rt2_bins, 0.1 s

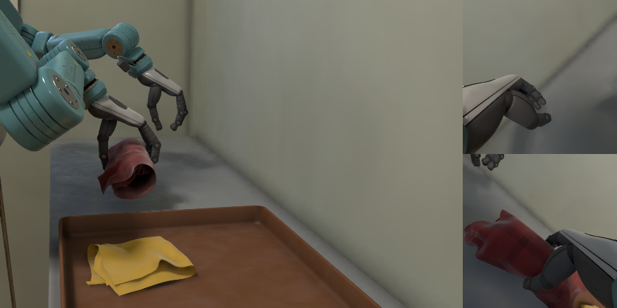R 368 38 90, 4 0 -100, 100 -7 4, 65, tips 15 8 124, 21 88 125, 4 88 125. L 484 288 123, 0 0 -100, -100 1 0, 20, tips 15 -29 124, 21 -64 126, 4 -64 126. Base. Camera 265 -1105 353, 26 94 -21, 97 -26 3

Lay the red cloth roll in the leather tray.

0 135 114 133 128 128 129 121 128 128 128 128 128 128 128 128 128 128 128 128 128 128 128 201 128 128 128 128 128 128 128 128 128 128 128 128
